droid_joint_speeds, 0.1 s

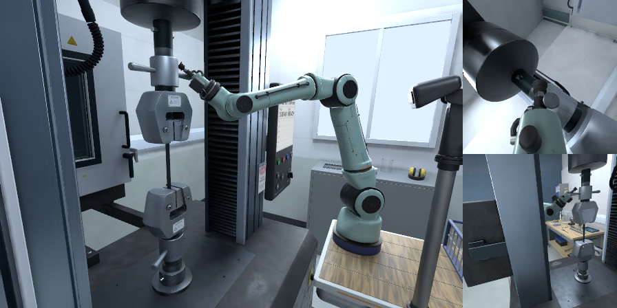R joints -32 14 19 91 1 -52 52, 761 382 660, 55 57 61, 73 2 -68, 40. Camera 276 915 541, 49 -85 -20, -87 -50 2

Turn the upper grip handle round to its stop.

[0.05, 0.13, -0.01, -0.16, -0.22, 0.04, 0.13, 0.00]
